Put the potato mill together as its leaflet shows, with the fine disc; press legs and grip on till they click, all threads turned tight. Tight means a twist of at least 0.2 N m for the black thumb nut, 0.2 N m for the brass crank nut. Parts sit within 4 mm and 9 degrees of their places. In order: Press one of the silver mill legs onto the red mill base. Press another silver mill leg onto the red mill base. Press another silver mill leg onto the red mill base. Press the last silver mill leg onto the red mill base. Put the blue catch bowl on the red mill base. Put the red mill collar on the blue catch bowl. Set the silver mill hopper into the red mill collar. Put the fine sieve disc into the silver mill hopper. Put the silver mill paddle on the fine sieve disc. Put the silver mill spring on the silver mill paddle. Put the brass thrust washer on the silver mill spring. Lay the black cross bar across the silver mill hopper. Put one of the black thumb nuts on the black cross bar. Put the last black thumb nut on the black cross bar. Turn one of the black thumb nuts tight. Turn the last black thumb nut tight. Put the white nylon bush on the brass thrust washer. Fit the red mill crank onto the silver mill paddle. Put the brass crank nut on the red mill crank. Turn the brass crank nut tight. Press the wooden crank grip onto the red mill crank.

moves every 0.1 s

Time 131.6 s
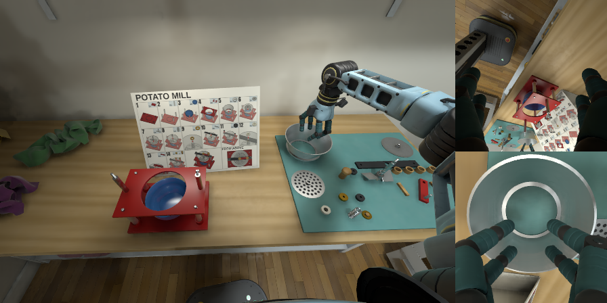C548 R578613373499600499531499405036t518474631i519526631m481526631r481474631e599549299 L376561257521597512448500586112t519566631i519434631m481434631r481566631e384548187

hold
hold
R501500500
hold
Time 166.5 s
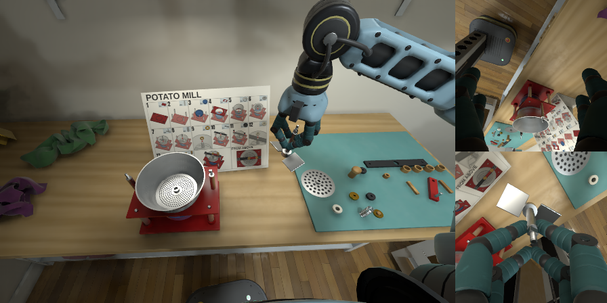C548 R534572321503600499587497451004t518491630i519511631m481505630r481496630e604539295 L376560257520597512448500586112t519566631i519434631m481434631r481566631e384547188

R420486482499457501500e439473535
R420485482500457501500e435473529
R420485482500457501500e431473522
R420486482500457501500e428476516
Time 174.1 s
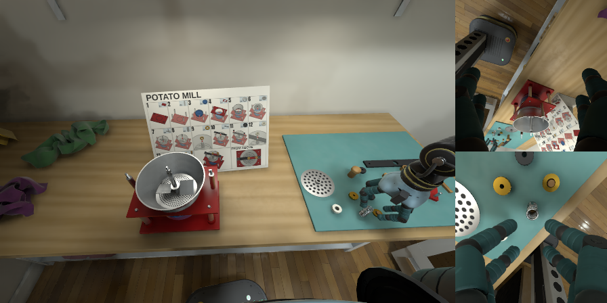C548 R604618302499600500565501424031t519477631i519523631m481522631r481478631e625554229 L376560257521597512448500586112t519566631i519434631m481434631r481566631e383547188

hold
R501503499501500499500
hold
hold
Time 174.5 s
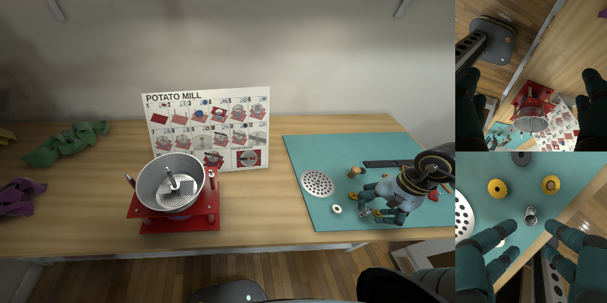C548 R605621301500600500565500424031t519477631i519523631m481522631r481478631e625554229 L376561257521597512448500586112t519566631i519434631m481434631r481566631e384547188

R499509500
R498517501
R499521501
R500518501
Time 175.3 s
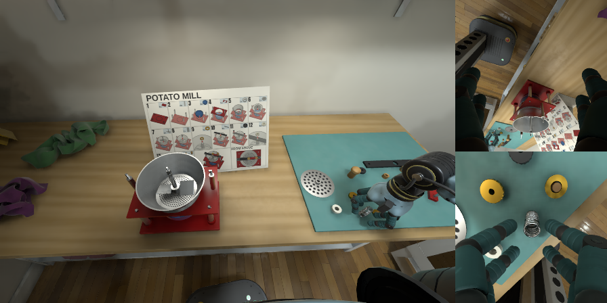C548 R604628302500600500565500424031t519477631i519523631m481522631r481478631e626554231 L376561257521597512448500586112t519566631i519434631m481434631r481566631e384547188

hold
R500500500
hold
R499500501
R499500501
hold
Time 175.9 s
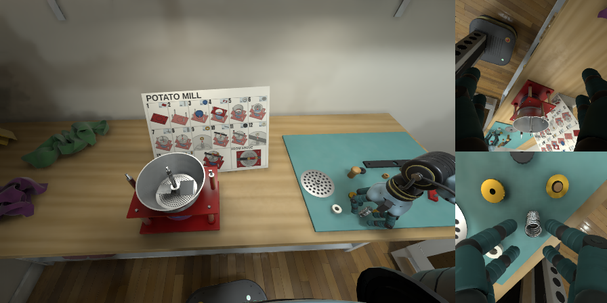C548 R604628302500600500565500424031t519477631i519523631m481522631r481478631e626554231 L376561257521597512448500586112t519566631i519434631m481434631r481566631e384547188

hold
R500500500
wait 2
Rt500505500i500496500m500495500r500505500
hold
Rt500505500i500496500m500495500r500505500
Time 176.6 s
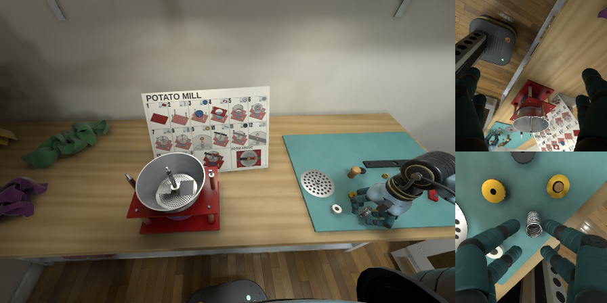C548 R604628302500600500565500424024t519481631i519520631m481519631r481481631e626554231 L376561257521597512448500586112t519566631i519434631m481434631r481566631e384547188

Rt500505500i500496500m500495500r500505500
Rt500505500i500496500m500495500r500505500
Rt500505500i500496500m500495500r500505500
Rt500506500i500496500m500495500r500505500
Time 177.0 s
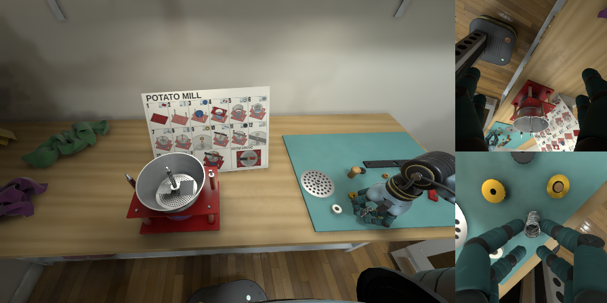C548 R604628302500600500565500424016t519486632i519518631m481514631r481486631e626554231 L376561257521597512448500586112t519566631i519434631m481434631r481566631e384547188

Rt499500500i500501500m500495500r500505500
R500500499t500499499m500495500r500505500
Rm500495500r500505500
Rm500495500r500505500
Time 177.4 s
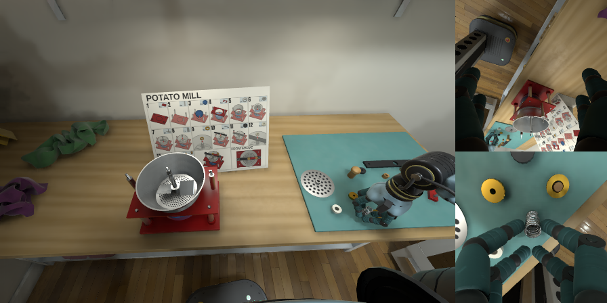C548 R604628302500600500565500424018t519485631i519519631m481508631r481492631e626553231 L376561257521597512448500586112t519566631i519434631m481434631r481566631e384547188

Rt500501500i500498500m500499500r500501500
Rt500505499i500493498m500495497r500505497
Rt500506498i500491497m500493496r500507496
R501492500t500506498i500491497
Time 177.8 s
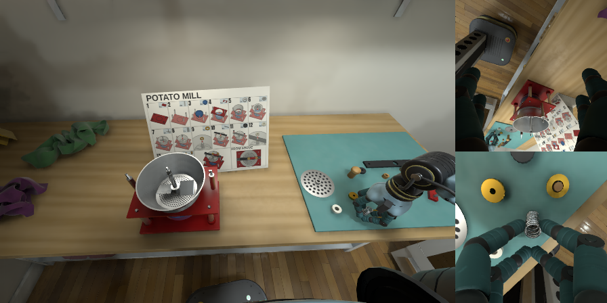C548 R604628302500600500565500424015t519487631i519517631m481506630r481494630e626553231 L376561257521597512448500586112t519566631i519434631m481434631r481566631e384547188

R501478500r500507497
R497459501e499502493
R491442502499498500500e500503498
R479435505499495500500e502504511
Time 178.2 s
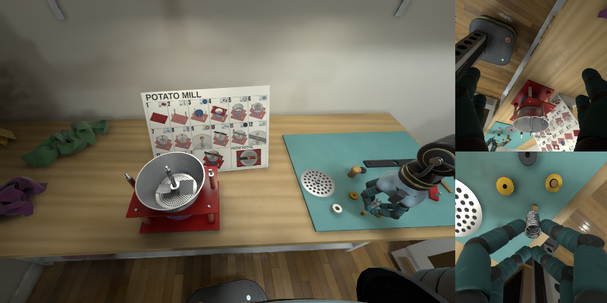C548 R602613303500600501566501425014t519487631i519517631m481506630r481494630e625553229 L376560257521597512448500586112t519566631i519434631m481434631r481566631e383547188

R465436510499490500500e505499528
R449448514500486500500e506496543
R437461517499482500500e505492559
R429472518500480500500
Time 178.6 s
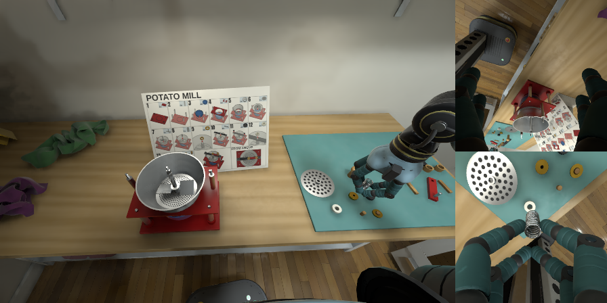C548 R585596307501600500578500437014t519487631i519517631m481506630r481494630e627553242 L376560257521597512448500586112t519566631i519434631m481434631r481566631e384547188

R425479516499479500500
R423481511500479501500
R422482505500479501500
R421483500500479501500
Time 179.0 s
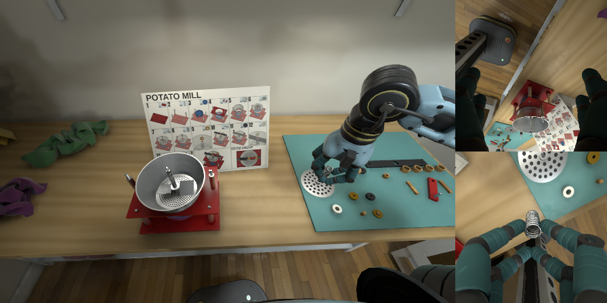C548 R559589311501600500591499458014t519487631i519517631m481506630r481494630e623548267 L376560257520597512448500586112t519566631i519434631m481434631r481566631e384547188

R421483498500478501500e461479571
R421483496500478501500e452476567
R421482496500479501500
R421482495500479501500
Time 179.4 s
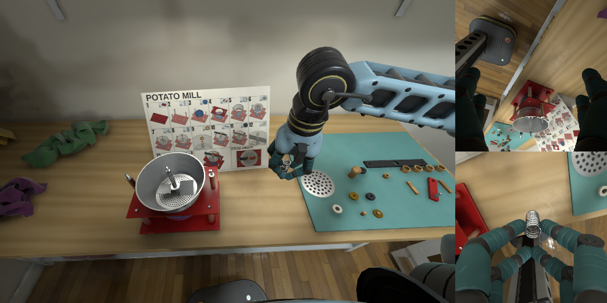C548 R532583310502600500598498483014t519487631i519517631m481506630r481494630e608540291 L376560257520597512448500586112t519566631i519434631m481434631r481566631e384547188

R421482495500479502500
R421483495500479502500
R422483496500479502500
R422483496500479502500e424483522
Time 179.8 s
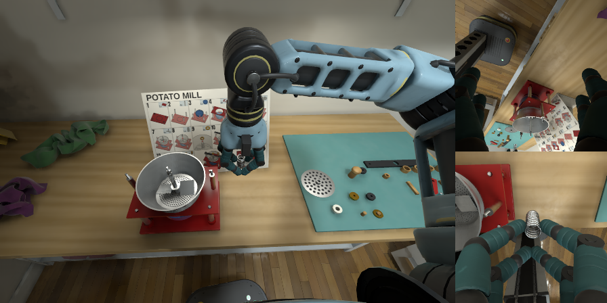C548 R505577309501600500600499508014t519487631i519517631m481506630r481494630e583534306 L377560257520597512448500586112t519566631i519434631m481434631r481566631e384547188

R422482495500478502500
R422482495501478502500
R422483495501479502500
R431487496501481502500
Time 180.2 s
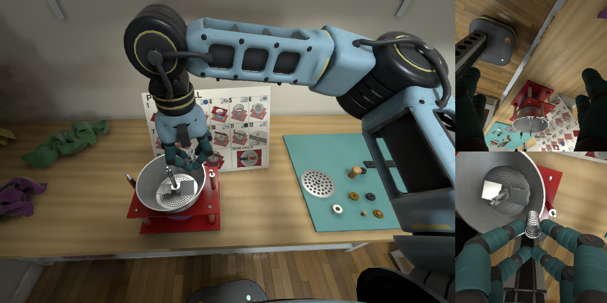C548 R478571307501600500595499533014t519487631i519517631m481506630r481494630e556529309 L377560257520597512448500586112t519566631i519434631m481434631r481566631e384547188

R447495496501486501500
R467501497501491501500
R485504498
R496503500501498502500
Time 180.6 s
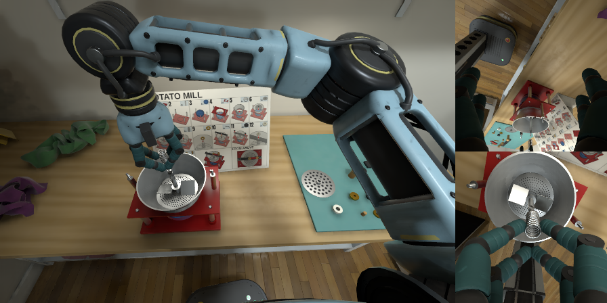C548 R467571307501600500591499542014t519487631i519517631m481506630r481494630e542529307 L377561257521597512448500586112t519566631i519434631m481434631r481566631e385547188

R500502500
hold
hold
hold
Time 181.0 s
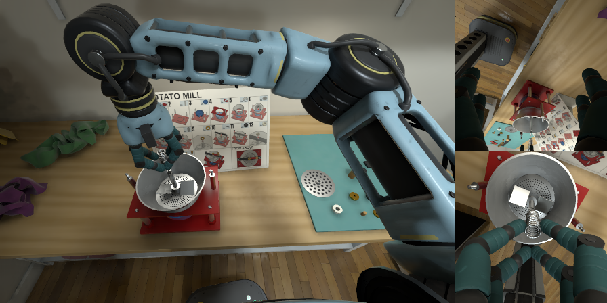C548 R466572307500600501590500543014t519487631i519517631m481506630r481494630e542529307 L377560257521597512448500586112t519566631i519434631m481434631r481566631e384547188

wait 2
R502499499
R503499498
hold
R503499498
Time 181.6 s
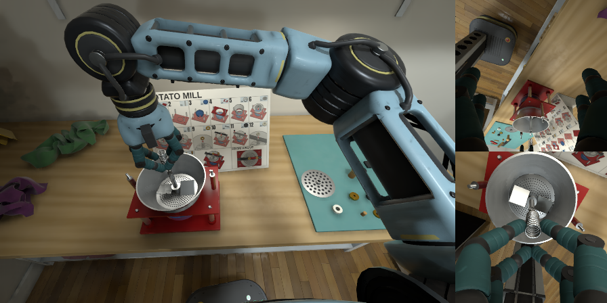C548 R466572307500600501590500543014t519487631i519517631m481506630r481494630e542529307 L377560257521597512448500586112t519566631i519434631m481434631r481566631e384547188

hold
hold
hold
R500503499499500499500
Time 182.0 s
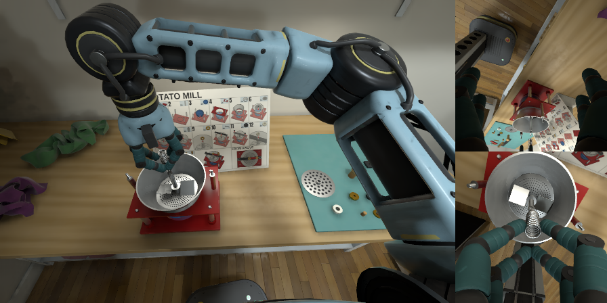C548 R467572306500600501590500543014t519487631i519517631m481506630r481494630e543529307 L377560257521597512448500586112t519566631i519434631m481434631r481566631e384547188

R499507499
R499508500499500499500
R500508500
R501509499
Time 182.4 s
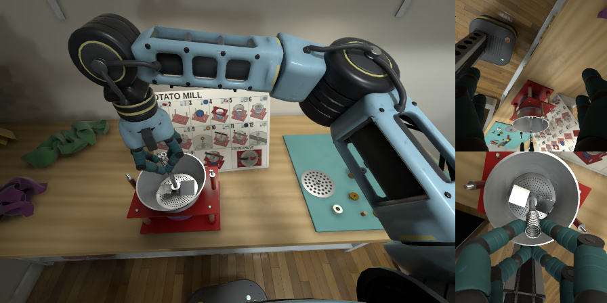C548 R466575307501600499590499543014t519487631i519517631m481506630r481494630e542530307 L377560257521597512448500586112t519566631i519434631m481434631r481566631e384547188

R502511499
R502515499
R501519499
R501522499
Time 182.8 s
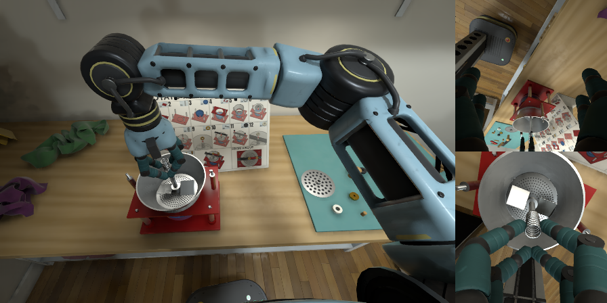C548 R466580307501600499590499543014t519487631i519517631m481506630r481494630e542532308 L377560257521597512448500586112t519566631i519434631m481434631r481566631e384547188

R501524499
R502525499
R502525500
R502524499
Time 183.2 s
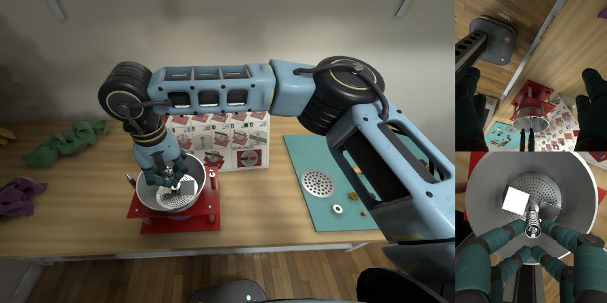C548 R466589307501600499590499543014t519487631i519517631m481506630r481494630e542536309 L377560257521597512448500586112t519566631i519434631m481434631r481566631e384547188

R501523499
R501519499
R501515499
R501510499
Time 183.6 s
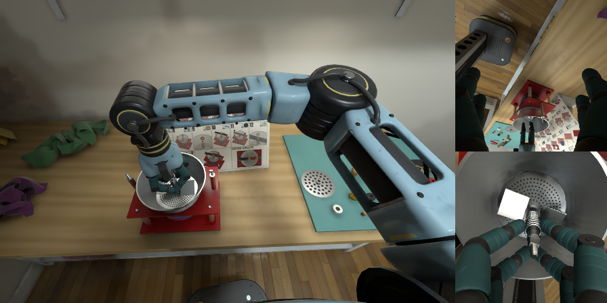C548 R466596307501600499590499543014t519487631i519517631m481506630r481494630e542540310 L377560257521597512448500586112t519566631i519434631m481434631r481566631e384547188

R501506499
hold
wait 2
Rt500502499i500496499m500497499r500503499
R502498499t500499500i500499500m500499500r500499500
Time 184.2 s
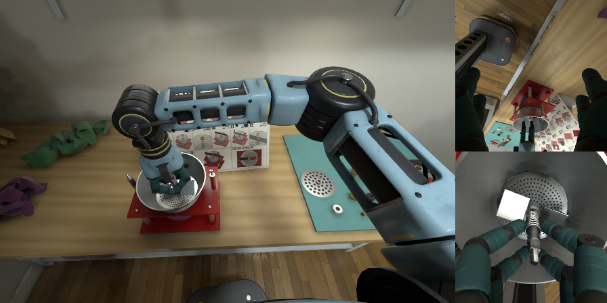C548 R466597307501600499590499543015t519487631i519517631m481506630r481494630e542540310 L377560257521597512448500586112t519566631i519434631m481434631r481566631e384547188

Rt500498500i500502500m500502500r500498500
R501495499t500496500i500504500m500504500r500496500
R501487499t500490500i500511500m500515500r500485500
R501476499t500488500i500513500m500518500r500482500
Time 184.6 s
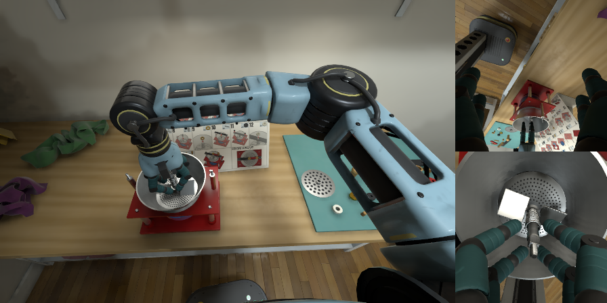C548 R466595307501600499590499543024t519482631i519521631m481511631r481489631e542540310 L377560257521597512448500586112t519566631i519434631m481434631r481566631e384547188

R501463499t500491500i500507500m500516500
R501455499i500501500r500491500
R501458499
R502467499
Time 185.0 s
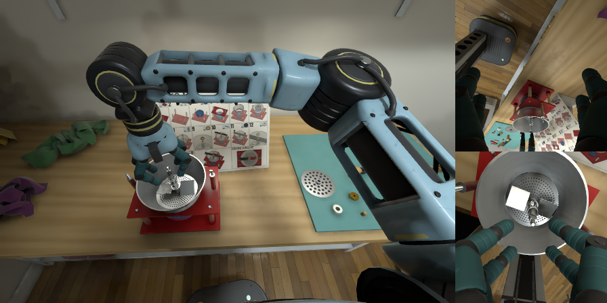C548 R466582307501600500590500543039t519473631i519528631m481526631r481474631e542534309 L377560257521597512448500586112t519566631i519434631m481434631r481566631e384547188

R502480499
hold
hold
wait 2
Rt500498501i500502501m500502501r500497501
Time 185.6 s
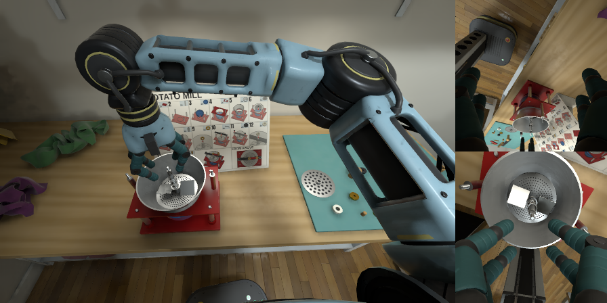C548 R466577307501600499590500543038t519473631i519527631m481527631r481474631e542532308 L377560257521597512448500586112t519566631i519434631m481434631r481566631e384547188

Rt500489503i500511503m500512503r500488503
Rt500475503i500525503m500525503r500474503
Rt500470500i500533499m500534500r500466500
Rt500472497i500530497m500530497r500471497
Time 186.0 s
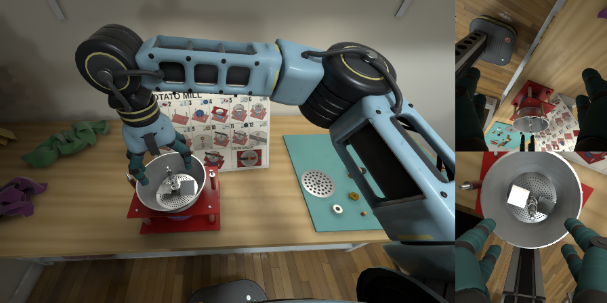C548 R466577307501600499590499543090t519446633i519552634m481553634r481447634e542532308 L377560257521597512448500586112t519566631i519434631m481434631r481566631e384547188

Rm500519497
Rr500491498
hold
hold
R515503500t500513500i500488500m500488500r500512500
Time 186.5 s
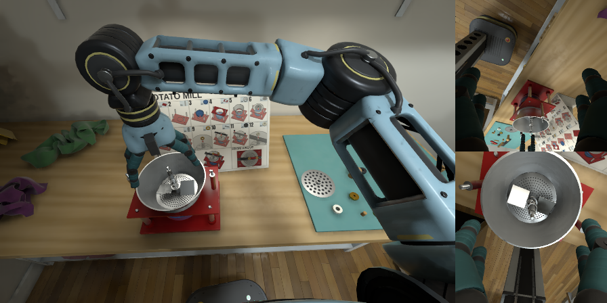C548 R466577307501600499590499543112t519434631i519566631m481566631r481434631e542532308 L377560257521597512448500586112t519566631i519434631m481434631r481566631e384547188

R532508502500499500500
R553514503t500512500i500489500m500489500r500511500
R567518504500498500500t500511499i500490499m500490499r500510499
R575520504t500512495i500489500m500489500r500511500
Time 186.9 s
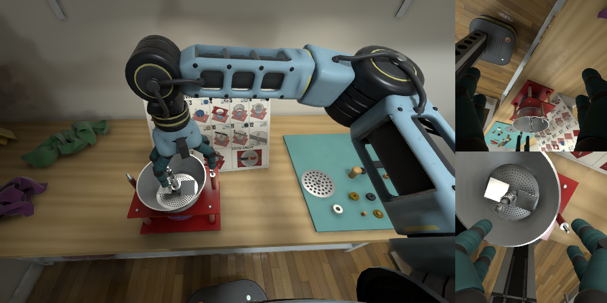C548 R480581308500600500590500544088t519449631i519553631m481553631r481447631e557534311 L377560257521597512449500586112t519566631i519434631m481434631r481566631e385547188

R577520504499498500500t500512490i500489496m500489496r500511496
R577520504499498499500t500517483i500488489m500488489r500511489e574513487
R577520503499498499500t500514485i500485484m500485484r500515484e573513479
R578521503t500511489i500486484m500485484r500515484e572515471
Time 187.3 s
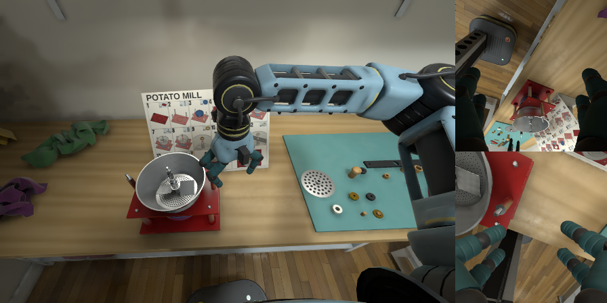C548 R503587310499600500589501546058t518467618i519540626m481540626r481459626e583539307 L377560257521597512448500586112t519566631i519434631m481434631r481566631e384547188

R579521502499498499500t500504495i500489487m500488487r500512487e571516462
R579521501t500502497i500495494m500496494r500505494
R578521500500498499500t500501499i500497496m500497496r500503496
R578521499500498499500i500499500m500499500r500501500
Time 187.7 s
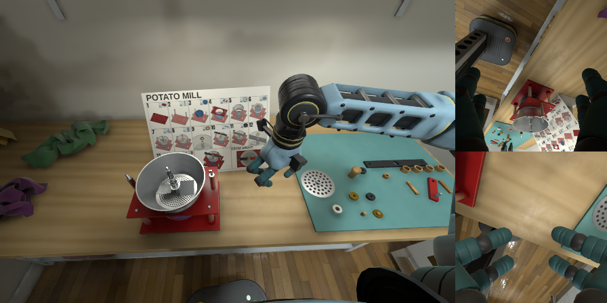C548 R533596311499600500588501548037t518474610i519527612m481527612r481473612e607545293 L376560257521597512448500586112t519566631i519434631m481434631r481566631e384547188

R578521497500498498500t500503499i500495498m500495498r500505498
R578521495t500499500i500499499m500499499r500501499
R578521494499498498500t500499500
R578521493500498499500
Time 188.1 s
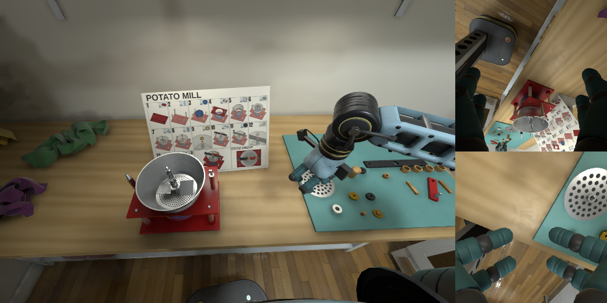C548 R556602311500600500587501549034t518475610i519525610m481525610r481475610e623550269 L376560257521597512448500586112t519566631i519434631m481434631r481566631e384547188

R578521491500498499500
R577521489500498499500e509505432 Le500500499
R577521488e503504438
R577521487500498499500e498504446
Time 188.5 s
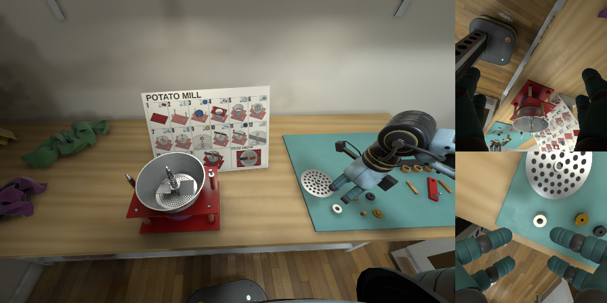C548 R585610308499600499586501551036t518474610i519526610m481526610r481474610e627551245 L376560257521597512448500586112t519566631i519434631m481434631r481566631e384547188

R577521486e496500451
R576522485500498499500e494500461
R573525485e495498470
R561534487500498498500e496499483 Le500501500
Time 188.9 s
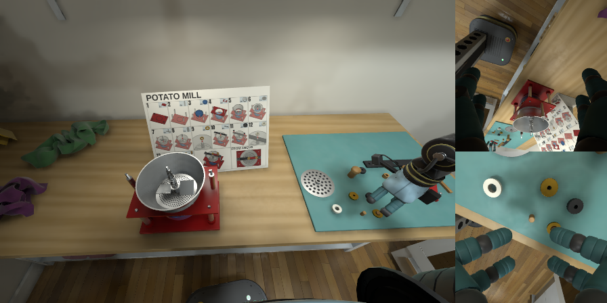C548 R608617304499600499585501553036t518474610i519526610m481526610r481474610e626551230 L376560257521597512448500586112t519566631i519434631m481434631r481566631e384547188

R546544490e499500495 Le500501499
R527543494e501500504
R512535498e501502507
R504521499e501501505
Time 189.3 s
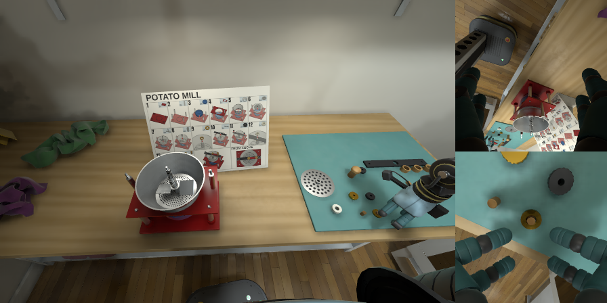C548 R622632301500600499584501554036t518474610i519526610m481526610r481474610e626551230 L376560257521597512448500586112t519566631i519434631m481434631r481566631e383547188

hold
hold
hold
hold
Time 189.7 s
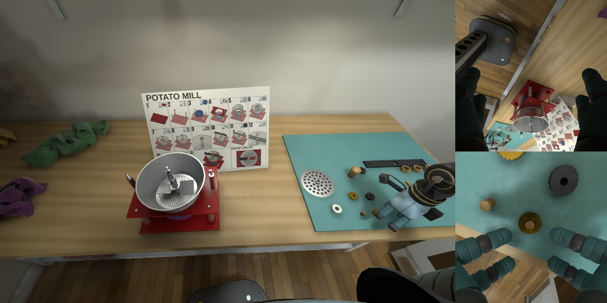C548 R623634301501600499584500554036t518474610i519526610m481526610r481474610e626552231 L376560257521597512448500586112t519566631i519434631m481434631r481566631e384547188

R500500500
hold
R499501500
R498501501
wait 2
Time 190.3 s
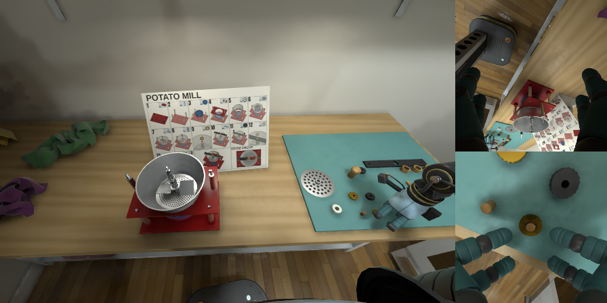C548 R622635302501600499584500554036t518474610i519526610m481526610r481474610e626552231 L376560257521597512448500586112t519566631i519434631m481434631r481566631e384547188

hold
R500506498501500501500
R500513497
R500516498
R500514499
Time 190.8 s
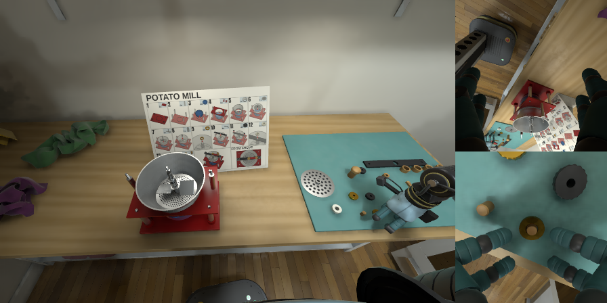C548 R622638301500600500584500554036t518474610i519526610m481526610r481474610e626552232 L376560257521597512448500586112t519566631i519434631m481434631r481566631e384547188

hold
hold
R500502499
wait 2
Rt500504499i500496499m500496499r500504499
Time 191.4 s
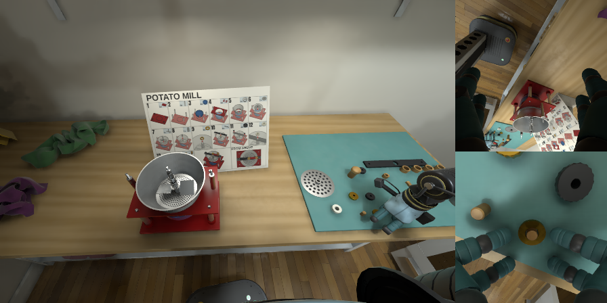C548 R622640301500600500584500554035t518474610i519526610m481526610r481475610e626552233 L376561257521597512448500586112t519566631i519434631m481434631r481566631e384547188

hold
Rt500504499r500504499
Rt500505500i500495500m500495500r500505500
Rt500505500i500495500m500495500r500505500
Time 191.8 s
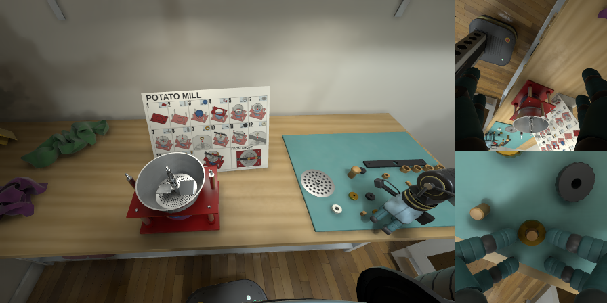C548 R622640301500600500584500554025t518480609i519521609m481521609r481480609e626552233 L376560257521597512448500586112t519566631i519434631m481434631r481566631e384547188

Rt500505500i500495500m500495500r500505500
Rt500505500i500495500m500495500r500505500
Rt500499500i500501500m500495500r500505500
Rt500499500i500501500m500495500r500505500
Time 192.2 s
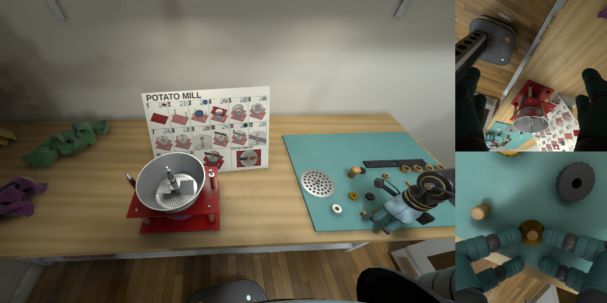C548 R622640301500600500584500554019t518483609i519518609m481516609r481485609e626552233 L376560257521597512448500586112t519566631i519434631m481434631r481566631e384547188

Rm500495500r500505500
Rm500495500r500505500
Rm500495500r500505500
Rm500495500r500505500
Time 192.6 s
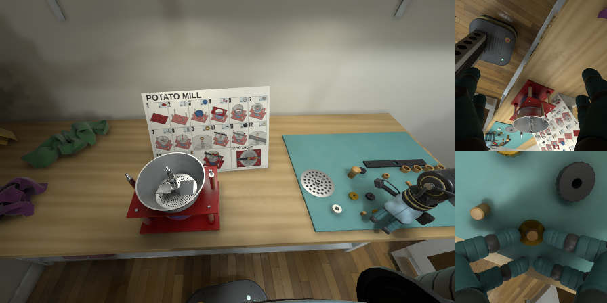C548 R622640301500600500584500554021t518482609i519519609m481509609r481491609e626552233 L376560257521597512448500586112t519566631i519434631m481434631r481566631e384547188

Rm500495500r500505500
Rm500495500r500504500
Rt500502499i500496498m500498498r500502498
R501500500t500503499m500498497r500502497
R501497500i500495498m500497497r500503497
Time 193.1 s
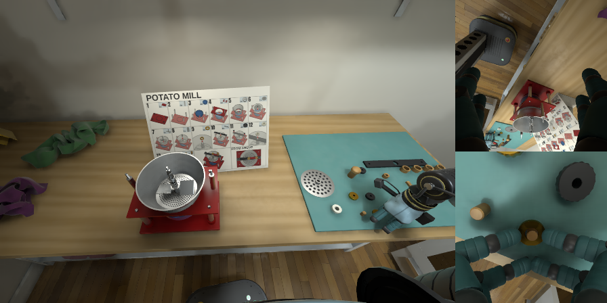C548 R622640301500600500584500554019t518483608i519518608m481506609r481493609e626552233 L376560257521597512448500586112t519566631i519434631m481434631r481566631e384547188

R500494500t500503499
R500491500r500503498
R500487500t500503499i500496499m500496498r500504498
R499477500i500495498m500496497r500505497
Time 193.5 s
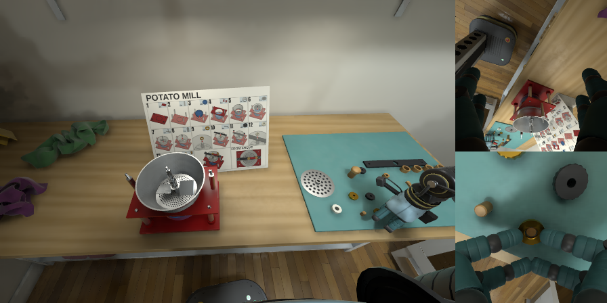C548 R622637301500600500584500554015t518485608i519516608m481506608r481494608e626551232 L376560257521597512448500586112t519566631i519434631m481434631r481566631e383547188

R497465500t500504498i500494497m500495497e497502487
R488450502500499500500i500493496m500494496r500506496
R477440504t500505497r500507496
R460441508i500492495m500493495r500507495
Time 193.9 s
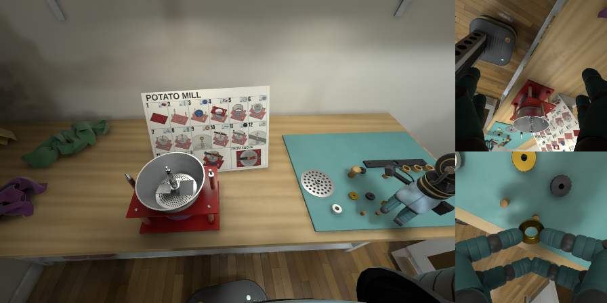C548 R619622302500600501584500555015t518485608i519516608m481506608r481494608e625551227 L376560257521597512448500586112t519566631i519434631m481434631r481566631e383547188

R446450512500498500500t500506497m500492495r500508495e504500514
R434464514t500506496i500491494m500492494r500508494e506502528
R428475515499498501500e507502541
R425481514499498501500e506499551
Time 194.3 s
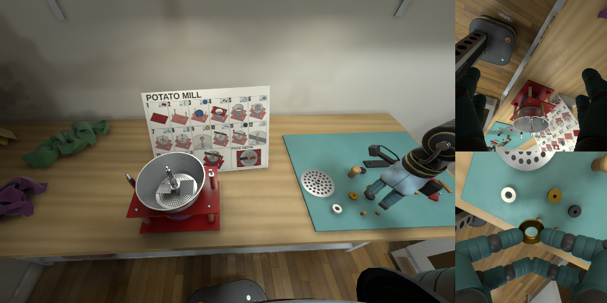C548 R599608306501600501583499556015t519485609i519516608m481506608r481495608e627551235 L376560257521597512448500586112t519566631i519434631m481434631r481566631e384547188

R423483513e502499559
R422484511500498501500
R422484509
R422484507500498501500
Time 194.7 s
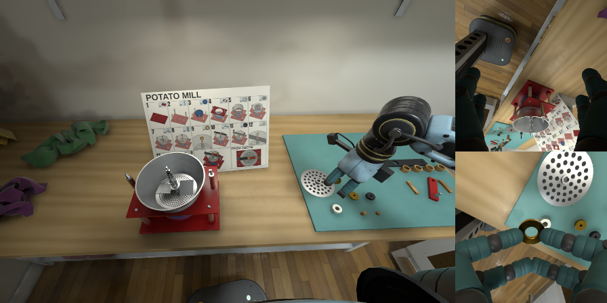C548 R572602310501600500582499558015t519485609i519516608m481506608r481495608e626550256 L376560257520597512448500586112t519566631i519434631m481434631r481566631e384547188

R421484505500498501500
R421484503500498501500e466490576
R421484500500498502500e456488573
R421483499500498502500e448484568
